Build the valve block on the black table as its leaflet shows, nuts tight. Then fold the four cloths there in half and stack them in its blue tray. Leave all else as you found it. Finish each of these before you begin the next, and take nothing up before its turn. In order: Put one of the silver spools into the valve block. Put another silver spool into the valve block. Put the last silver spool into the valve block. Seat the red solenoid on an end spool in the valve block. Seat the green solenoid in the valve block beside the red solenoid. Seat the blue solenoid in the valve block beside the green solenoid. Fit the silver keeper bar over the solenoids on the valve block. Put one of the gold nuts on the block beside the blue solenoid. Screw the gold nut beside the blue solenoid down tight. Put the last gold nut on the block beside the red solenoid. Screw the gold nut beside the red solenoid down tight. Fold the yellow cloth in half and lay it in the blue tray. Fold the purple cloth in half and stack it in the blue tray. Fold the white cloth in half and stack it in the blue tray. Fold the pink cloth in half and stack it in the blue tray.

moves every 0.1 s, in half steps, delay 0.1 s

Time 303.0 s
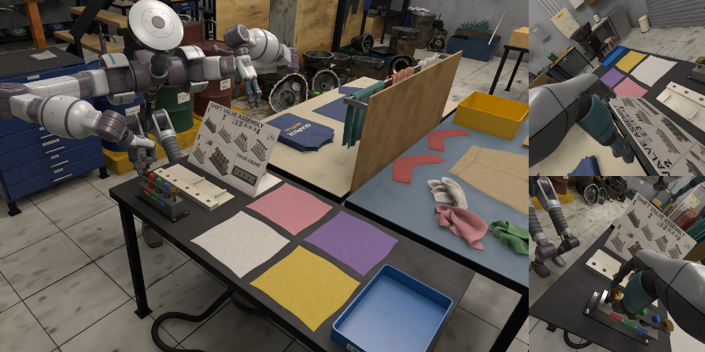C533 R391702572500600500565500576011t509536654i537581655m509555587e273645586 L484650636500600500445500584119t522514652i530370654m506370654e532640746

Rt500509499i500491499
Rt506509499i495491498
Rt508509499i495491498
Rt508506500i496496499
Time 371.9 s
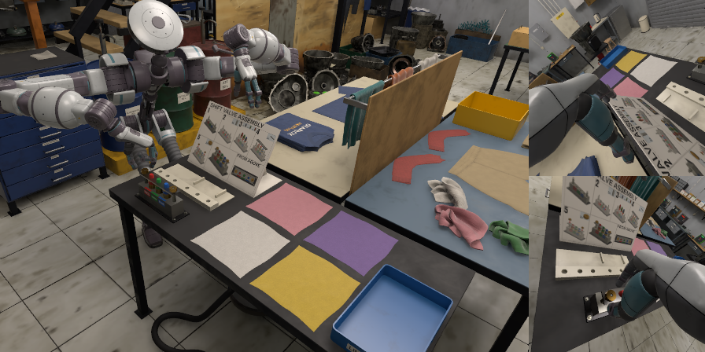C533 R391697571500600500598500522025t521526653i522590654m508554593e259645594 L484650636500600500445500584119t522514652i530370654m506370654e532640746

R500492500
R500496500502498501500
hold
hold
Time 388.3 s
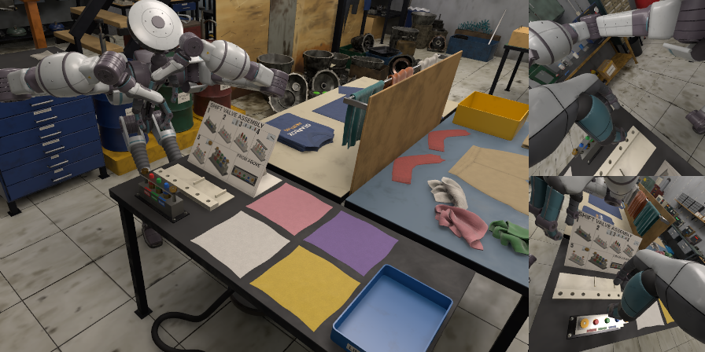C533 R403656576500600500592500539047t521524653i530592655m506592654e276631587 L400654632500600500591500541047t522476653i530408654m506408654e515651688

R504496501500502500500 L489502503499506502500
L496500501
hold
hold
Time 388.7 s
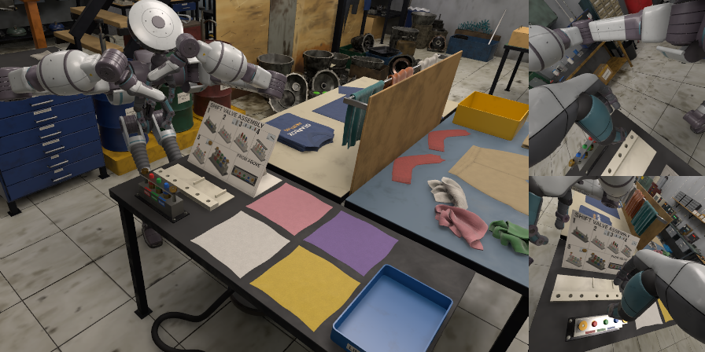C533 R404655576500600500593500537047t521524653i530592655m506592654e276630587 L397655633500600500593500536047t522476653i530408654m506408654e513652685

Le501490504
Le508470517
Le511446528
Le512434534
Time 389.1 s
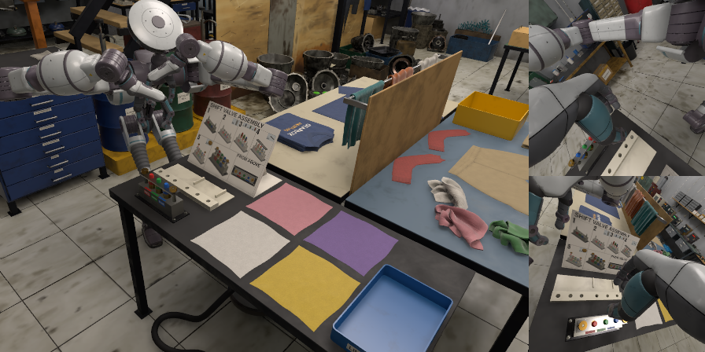C533 R404655576500600500593500537047t521524653i530592655m506592654e276630587 L397655633500600500593500536047t522476653i530408654m506408654e514649687

Le510434534
Re500498500 Le507438535
Le506428539
Le503420542
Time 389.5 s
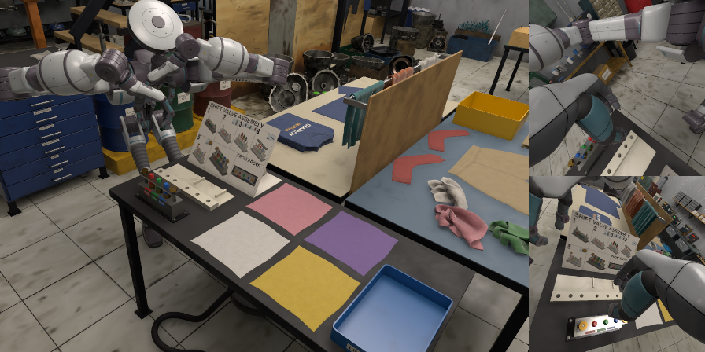C533 R404655576500600500593500537047t521524653i530592655m506592654e276630587 L397655633500600500593500536047t522476653i530408654m506408654e516638692

Le500442531
hold
Le501486511
hold
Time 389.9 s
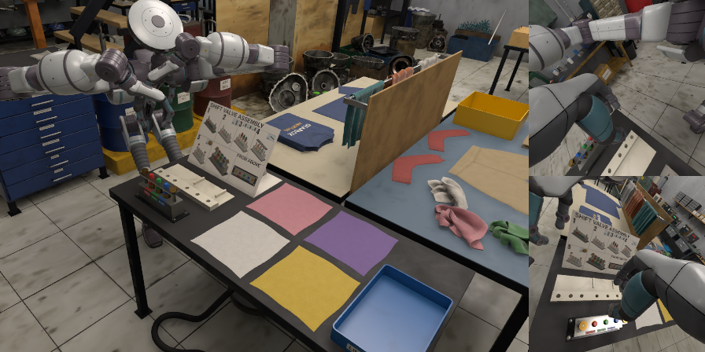C533 R404655577500600500593500537047t521524653i530592655m506592654e276630587 L397655633500600500593500536047t522476653i530408654m506408654e516626699

hold
L500498500
hold
hold
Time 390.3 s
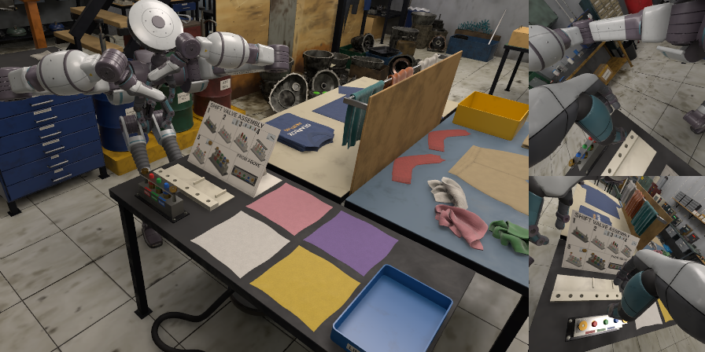C533 R404655576500600500593500537047t521524653i530592655m506592654e276630587 L397655633500600500593500536047t522476653i530408654m506408654e516625699

B500499501
B501496501
B501493502
B501490503
B501487504
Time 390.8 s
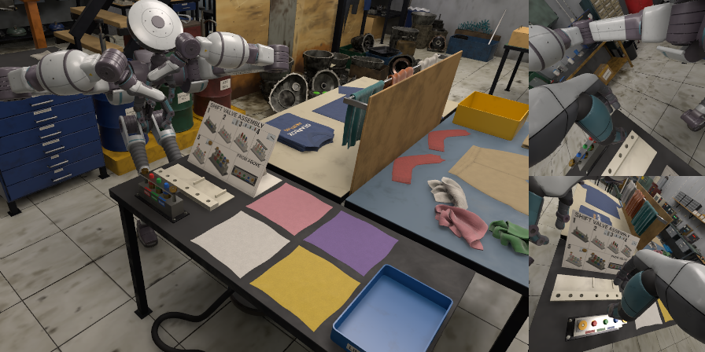C533 R404655576500600500593501537047t521524653i530592655m506592654e276630586 L397655632500600500593501537047t522476653i530408654m506408654e516625699

B501484504
B502482505
B502479505
B502477506
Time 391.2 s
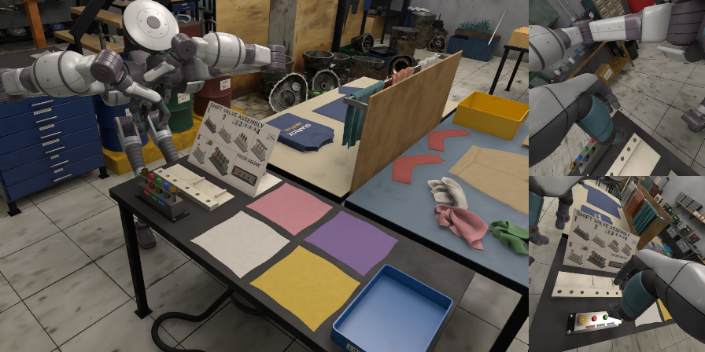C533 R401655573500600500592501538047t521524653i530592655m506592654e273630581 L393655629500600500593500538047t522476653i530408654m506408654e511625697

B502474507
B503472508
B503469509
B503468509
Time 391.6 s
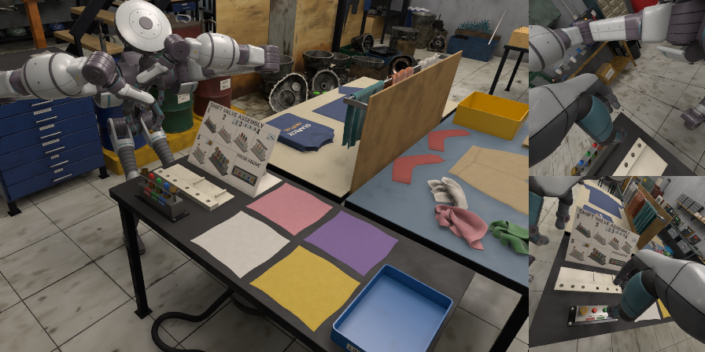C533 R396655567500600500592500540047t521524653i530592655m506592654e268630573 L387655623500600500592500540047t522476653i530408654m506408654e504625694

B503466509
B504464509
B504462510
B504461511
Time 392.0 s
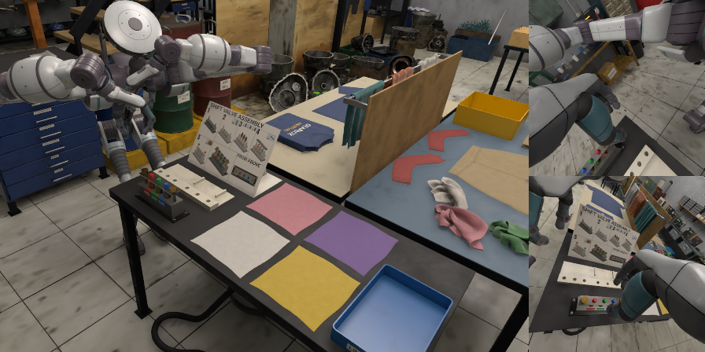C533 R390655559500600500591501542047t521524653i530592655m506592654e262630562 L380655615500600500591501542047t522476653i530408654m506408654e495625689

B504460511
B504459512
B504458512
B504457512
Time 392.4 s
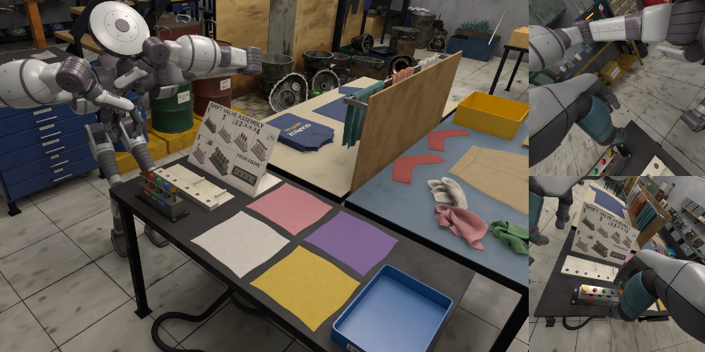C533 R383655550500600500589500545047t521524653i530592655m506592654e255630549 L371655606500600500589500545047t522476653i530408654m506408654e484625683

B505457511
B505457511
B505457512
B504458512
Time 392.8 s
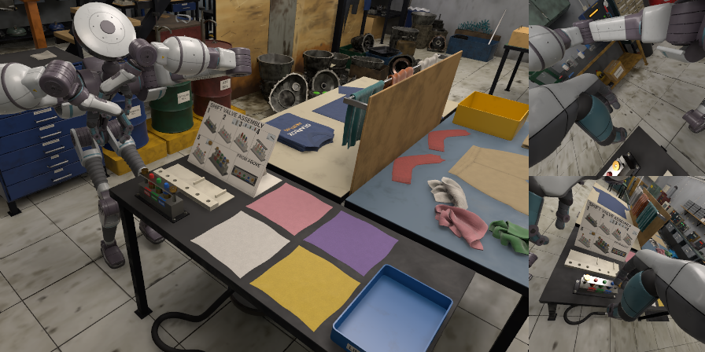C533 R376655540500600500588500548047t521524653i530592655m506592654e248630535 L362655595500600500588500548047t522476653i530408654m506408654e473625676

B504458512
B504459511
B504459511
B504460511
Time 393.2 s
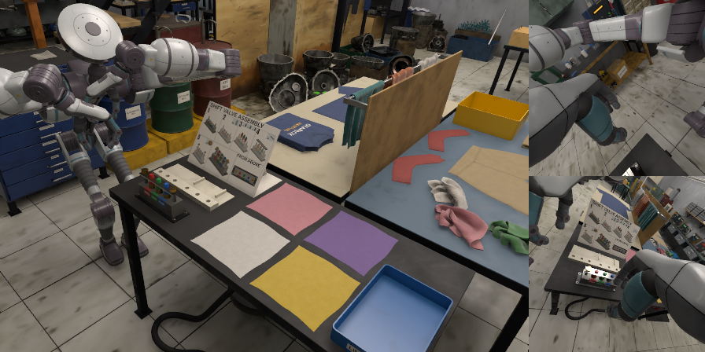C533 R370655530500600500586500551047t521524653i530592655m506592654e242630520 L354655584500600500586500551047t522476653i530408654m506408654e462625669

L500500500 B504461511
B504463510
B503465509
B503467509
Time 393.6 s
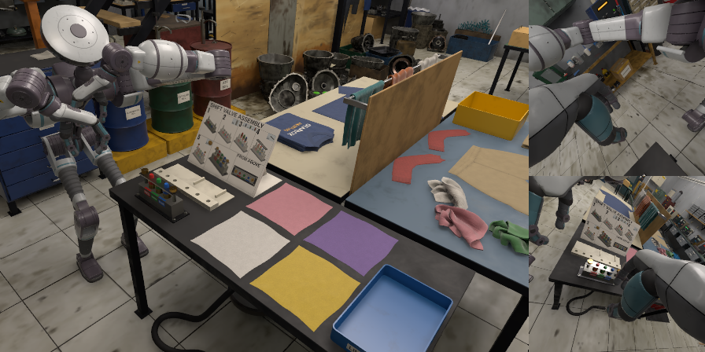C533 R364655520500600500584500554047t521524653i530592655m506592654e236630507 L347655574500600500585500553047t522476653i530408654m506408654e452625662

B503468509
B503470508
B503473507
B502475507
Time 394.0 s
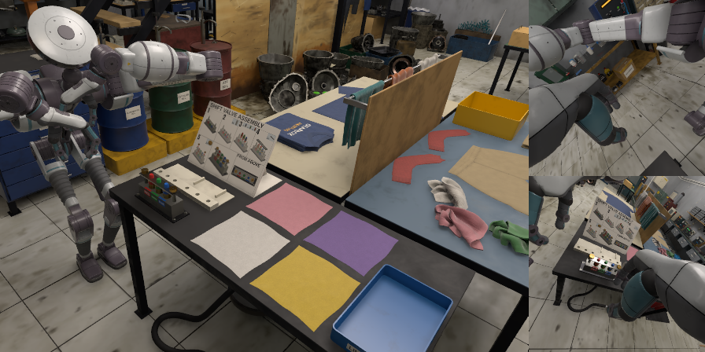C533 R359655512500600500583500556047t521524653i530592655m506592654e232630496 L341655566500600500583500555047t522476653i530408654m506408654e443625656

B502478506
B502480506
B502483505
B501486504
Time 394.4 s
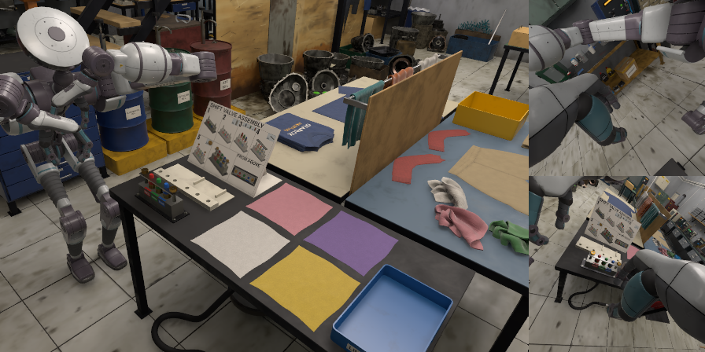C533 R356655506500600500582500557047t521524653i530592655m506592654e229630487 L336655560500600500582500557047t522476653i530408654m506408654e438625651

B501489503
B501491502
B501494502
hold
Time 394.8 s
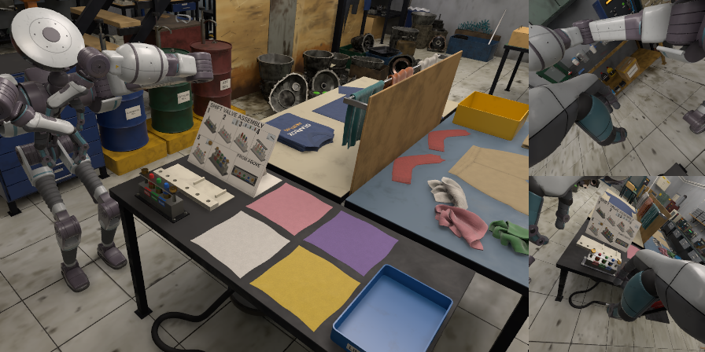C533 R354655503500600500582500558047t521524653i530592655m506592654e228630483 L334655556500600500582500557047t522476653i530408654m506408654e435625649

hold
hold
hold
hold
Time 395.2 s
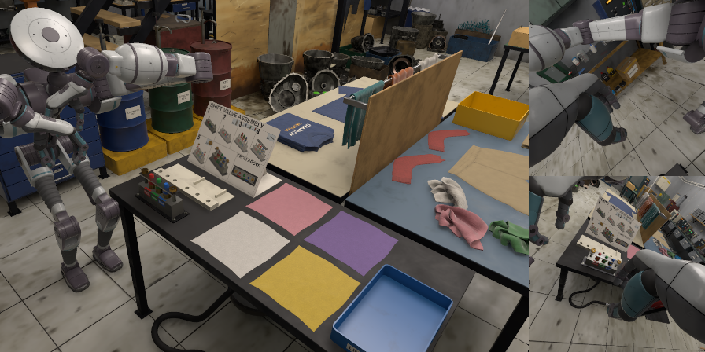C533 R355655503500600500581500558047t521524653i530592655m506592654e228630483 L334655556500600500582500558047t522476653i530408654m506408654e434625649

hold
hold
B500499502
B500497505
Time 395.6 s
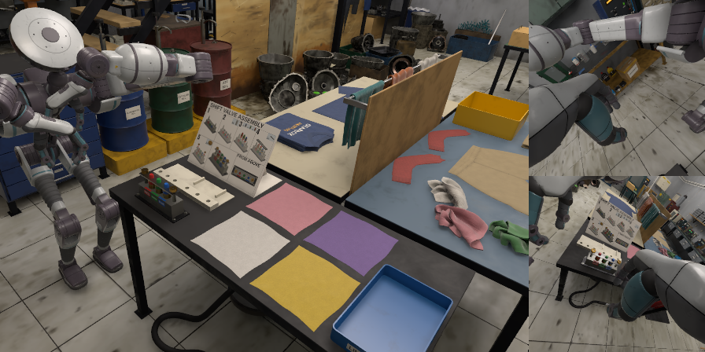C533 R354655503500600500581500558047t521524653i530592655m506592654e228630483 L334655556500600500582500558047t522476653i530408654m506408654e434625649

B500494508
B500491511
B500489513
B501487516
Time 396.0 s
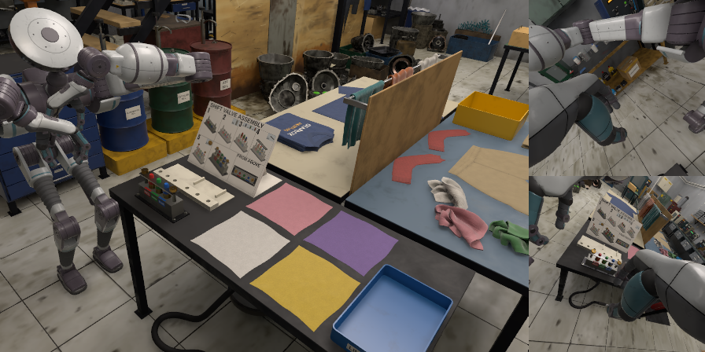C533 R356655503500600500580500560047t521524653i530592655m506592654e230630480 L335655556500600500581500559047t522476653i530408654m506408654e433625651

B501486519
B501484522
B500481524
B501479527
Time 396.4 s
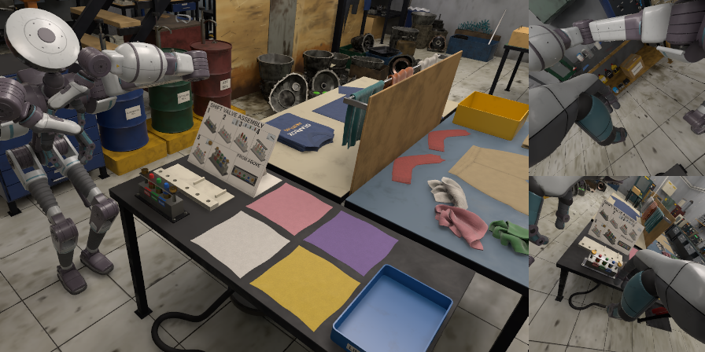C533 R360655503500600500577500564047t521524653i530592655m506592654e235630474 L336655555500600500577500563047t522476653i530408654m506408654e429625655

B501477530
B501475532
B501473534
B502472537
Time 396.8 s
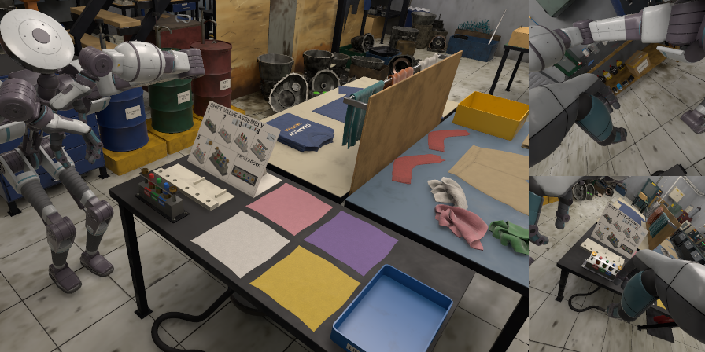C533 R366655504500600500572500570047t521524653i530592655m506592654e244630465 L338655554500600500572500569047t522476653i530408654m506408654e423625661

B502470539
B502469541
B502467543
B502466545
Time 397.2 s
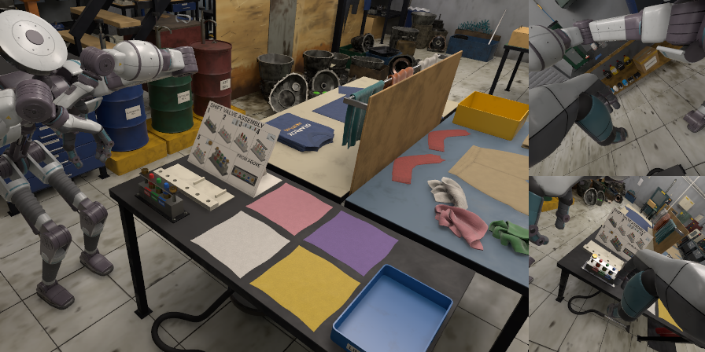C533 R374655506500600500564500577047t521524653i530592655m506592654e257630454 L341655552500600500564500577047t522476653i530408654m506408654e414625668

B502464547
B502463548
B502461550
B502461551
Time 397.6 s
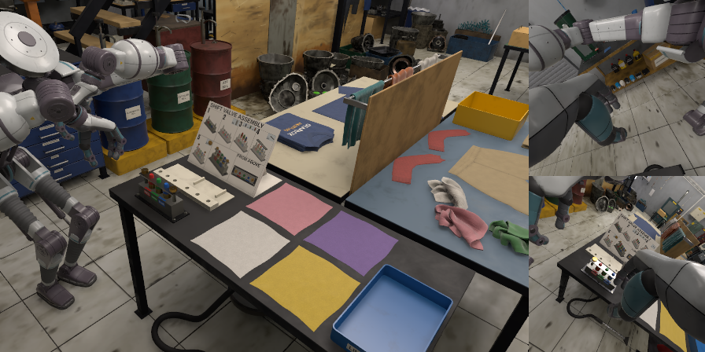C533 R383655510500600500553500585047t521524653i530592655m506592654e274630443 L345655551500600499554500584047t522476653i530408654m506408654e402625676

B503460552
B503459553
B503458554
B503457555
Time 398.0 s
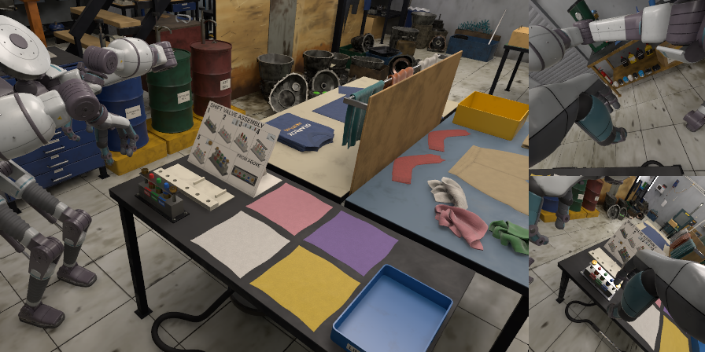C533 R393655515500600500540500592047t521524653i530592655m506592654e295630433 L349655551500600499541500591047t522476653i530408654m506408654e387625682

B503457556
B503457557
B503457557
B503456557
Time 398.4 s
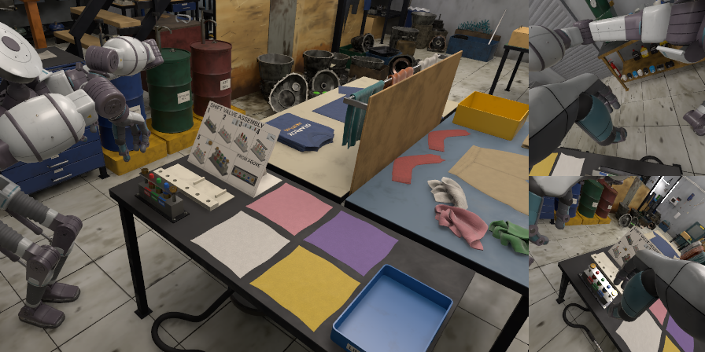C533 R403655523500600500525500597047t521524653i530592655m506592654e318630426 L353655551500600500526500597047t522476653i530408654m506408654e370625686

B503456557
B503456557
B503457556
B503457556
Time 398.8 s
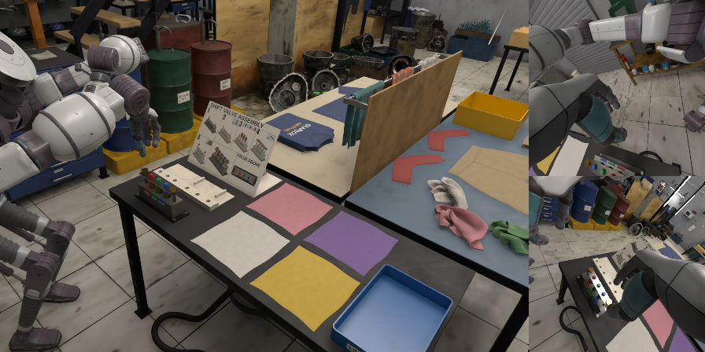C533 R411655532500600500509500600047t521524653i530592655m506592654e343630423 L358655551500600500510500599047t522476653i530408654m506408654e353625688

B503457556
B503457555
B502458554
B502459553
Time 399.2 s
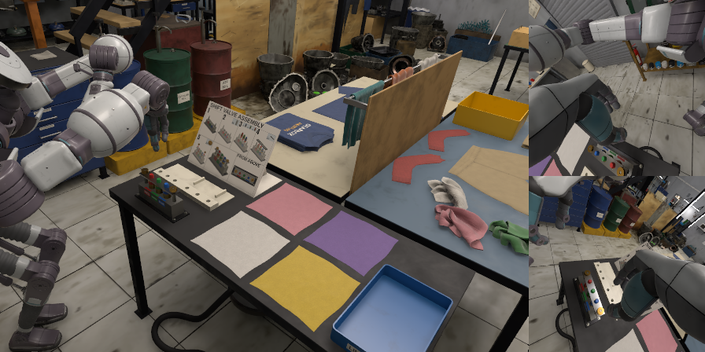C533 R418655542500600500494501600047t521524653i530592655m506592654e368630424 L362655553500600500494500600047t522476653i530408654m506408654e336625687

B502460552
B503461551
B503462549
B503463548
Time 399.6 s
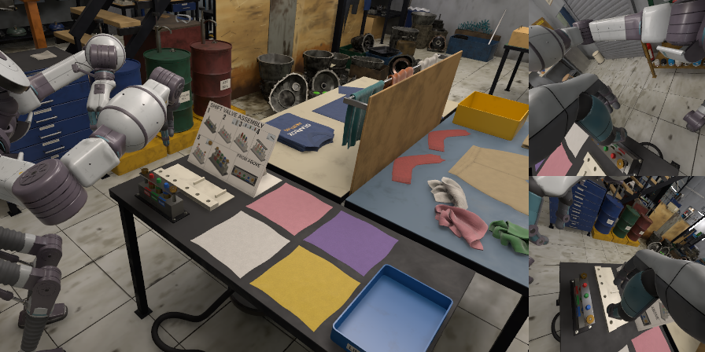C533 R422655552500600500479500598047t521524653i530592655m506592654e391630428 L366655554500600500480500598047t522476653i530408654m506408654e320625683

B502465546
B502466545
B502467543
B502469541
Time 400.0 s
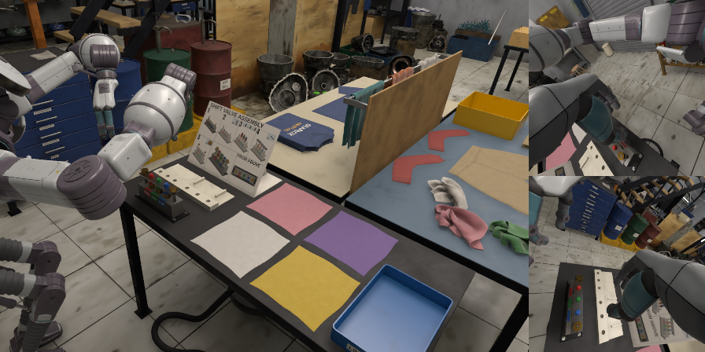C533 R426655561500600500466500594047t521524653i530592655m506592654e410630434 L369655557500600500467500594047t522476653i530408654m506408654e307625679

B501471538
B501472536
B501474534
B501476532
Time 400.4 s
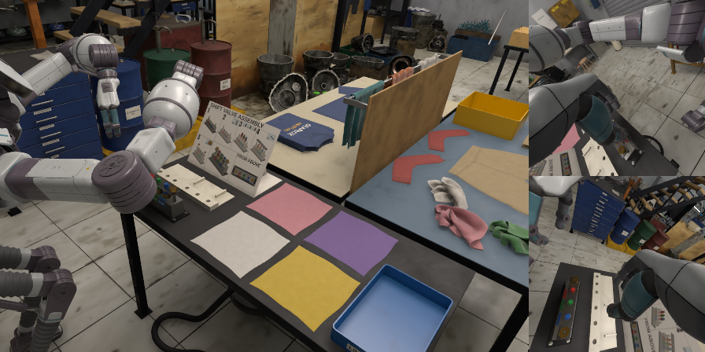C533 R427655570500600500456500590047t521524653i530592655m506592654e426630442 L371655559500600500457500590047t522476653i530408654m506408654e296625673

B501478529
B501479526
B501481524
B500483521
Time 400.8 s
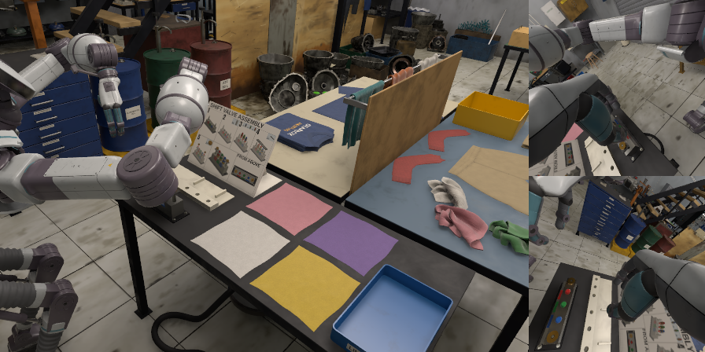C533 R428655576500600500449500586047t521524653i530592655m506592654e437630449 L373655561500600500449500586047t522476653i530408654m506408654e288625668

B500486518
B500488515
B501490513
B501492510
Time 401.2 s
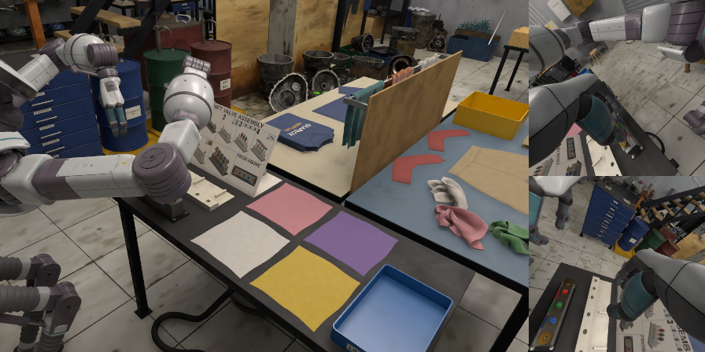C533 R428655580500600500444500583047t521524653i530592655m506592654e444630453 L374655562500600500445500583047t522476653i530408654m506408654e284625664

B500495507
B500497504
hold
B500499501
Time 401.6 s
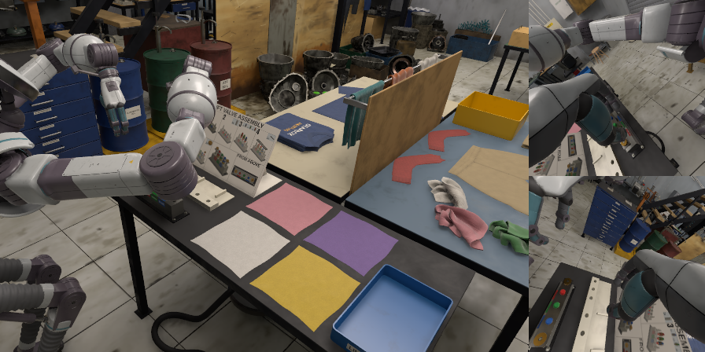C533 R428655582500600500443500582047t521524653i530592655m506592654e447630455 L375655562500600500443500582047t522476653i530408654m506408654e282625663

B500497501
B500495501
B499493501
B499491501
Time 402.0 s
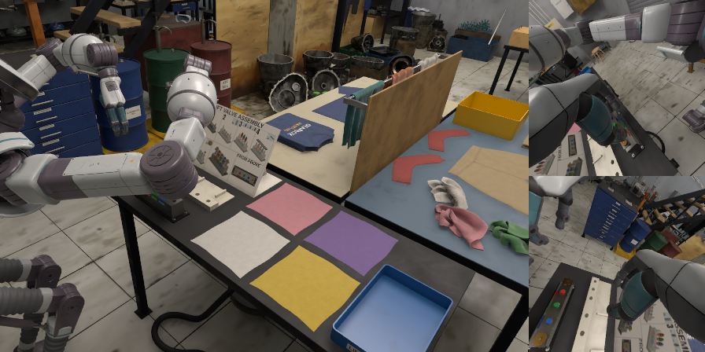C533 R428655582500600500442501582047t521524653i530592655m506592654e448630455 L375655562500600500443501582047t522476653i530408654m506408654e282625662

B499489502
B500487502
B499485502
B499484502
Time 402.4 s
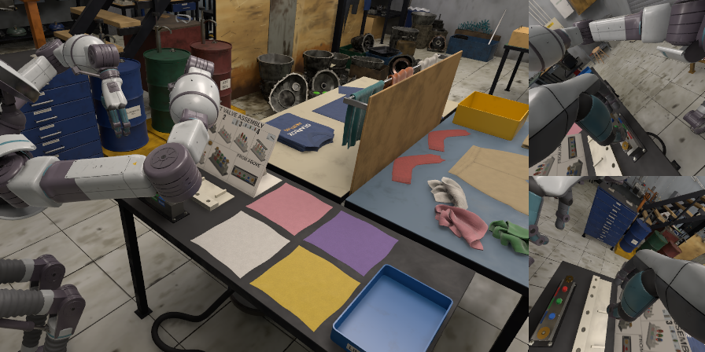C533 R430655579500600500442500581047t521524653i530592655m506592654e451630453 L377655559500600500442500582047t522476653i530408654m506408654e284625659

B499482503
B499480504
B499478504
B499477504
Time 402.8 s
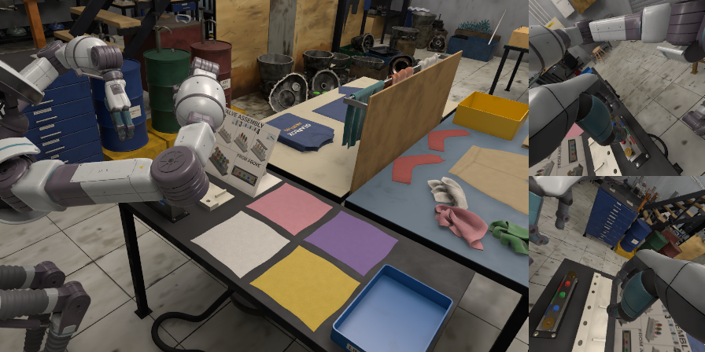C533 R435655575500600500441500581047t521524653i530592655m506592654e456630449 L382655555500600500442500581047t522476653i530408654m506408654e288625654

B499475504
B498474504
B498472504
B498471505
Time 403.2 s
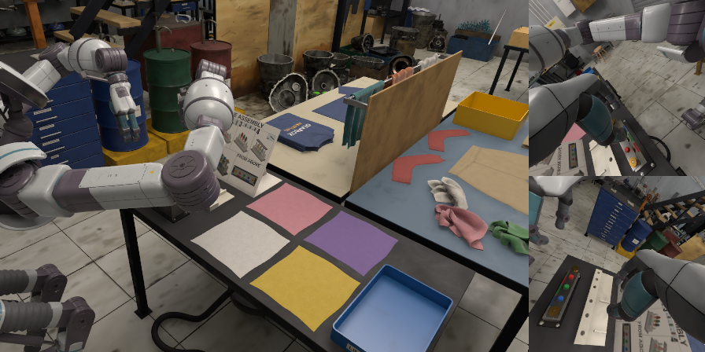C533 R441655570500600500440500580047t521524653i530592655m506592654e463630444 L388655549500600500441500581047t522476653i530408654m506408654e293625647

B499469505
B499468505
B498466505
B498465506
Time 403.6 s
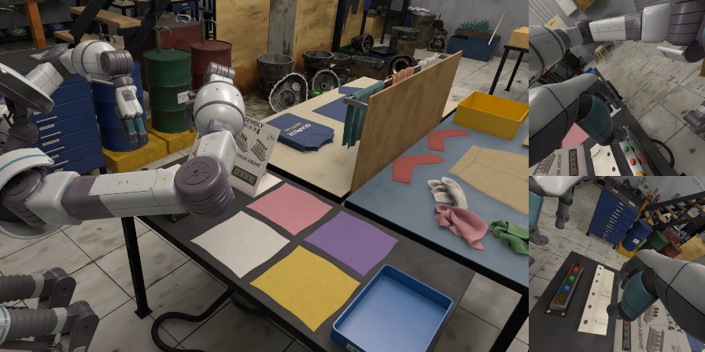C533 R449655563500600500439500580047t521524653i530592655m506592654e473630438 L396655542500600500440500580047t522476653i530408654m506408654e300625639

B498464506
B498463506
B498462506
B498461507
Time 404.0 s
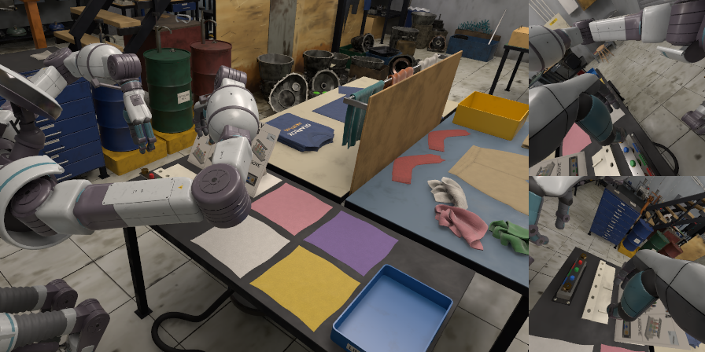C533 R457655556500600500438500579047t521524653i530592655m506592654e484630430 L405655533500600500439500579047t522476653i530408654m506408654e308625629

B498460507
B498459507
B498459507
B498458507
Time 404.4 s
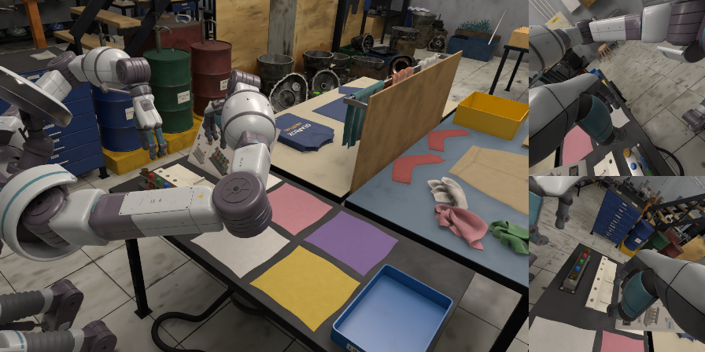C533 R468655548500600500437500577047t521524653i530592655m506592654e496630423 L416655524500600500437500578047t522476653i530408654m506408654e316625618

B498458507
B498457507
B497457507
B497456507
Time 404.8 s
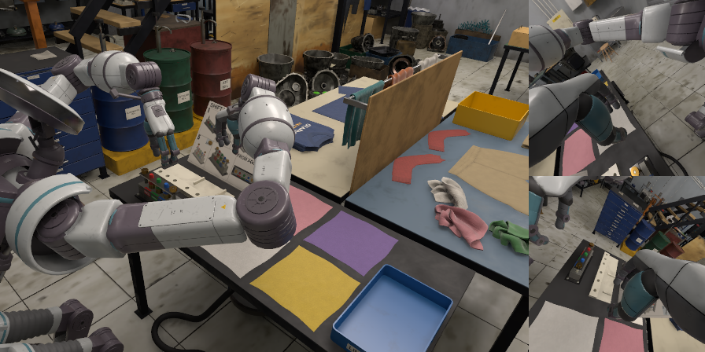C533 R478655539500600500435500576047t521524653i530592655m506592654e510630415 L427655515500600500435500576047t522476653i530408654m506408654e326625606

B498456507
B498456507
B498456507
B498455507
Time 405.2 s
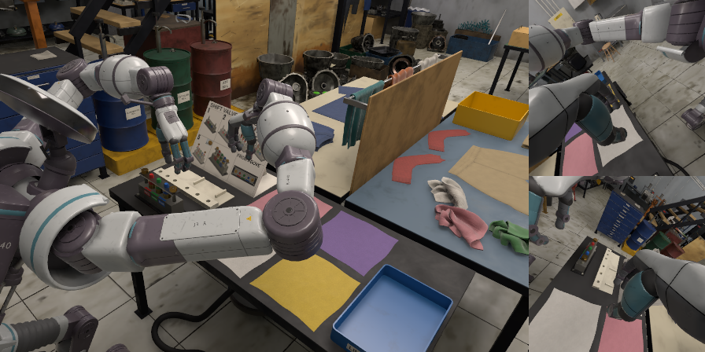C533 R490655530500600500434500575047t521524653i530592655m506592654e524630407 L439655505500600500434500575047t522476653i530408654m506408654e336625594

B498455507
B498456507
B497457507
B497457508
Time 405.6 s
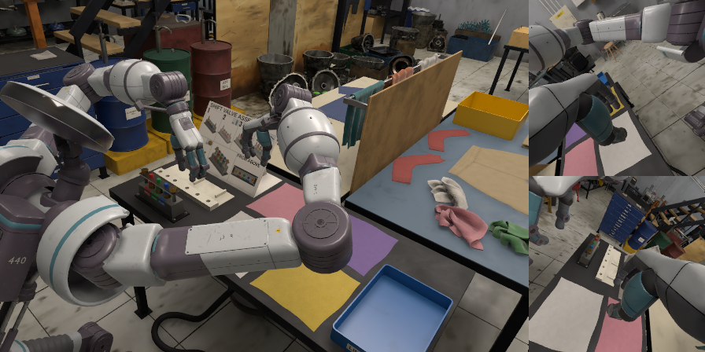C533 R502655522500600500432500573047t521524653i530592655m506592654e538630399 L452655495500600500433500574047t522476653i530408654m506408654e347625583

B498457508
B498458507
B498458506
B498459506
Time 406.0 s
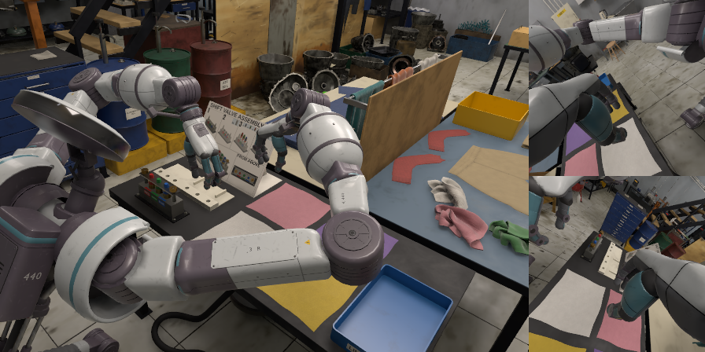C533 R513655514500600500431500572047t521524653i530592655m506592654e552630392 L464655486500600500431500572047t522476653i530408654m506408654e357625572

B498460507
B498461507
B498461507
B498462506
